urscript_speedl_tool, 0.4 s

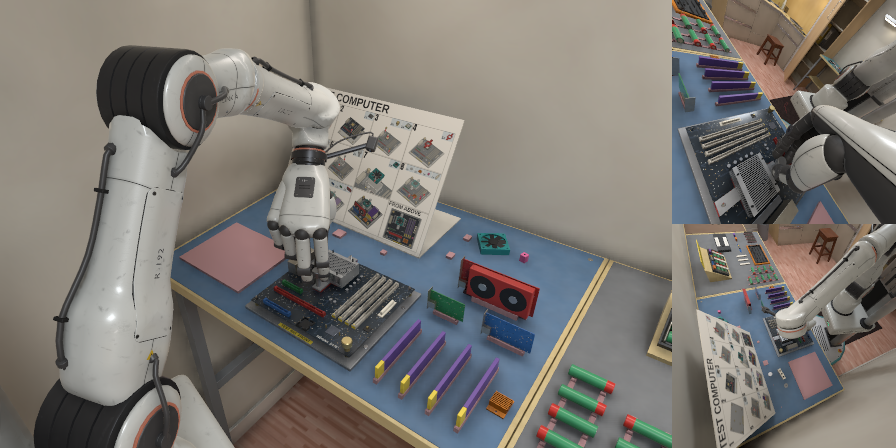R -56 592 734, -1 100 -1, -14 -1 -99, 8, tips 21 51 177, 34 80 178, 8 82 178, -14 61 80, -31 60 72. Base. Camera 667, -2 56 83, 100 4 0

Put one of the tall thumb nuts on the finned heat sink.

speedl(in_tool([0.002, 0.002, 0.001, 0.00, 0.01, 2.02]), a=5)
rq_move(255)
set_thumb([0.000, 0.000, 0.000])
set_index([0.000, 0.000, 0.000])
set_middle([0.000, 0.000, 0.000])
set_ring([0.000, 0.000, 0.000])
set_little([0.000, 0.000, 0.000])
set_base([0.000, 0.000, 0.000])
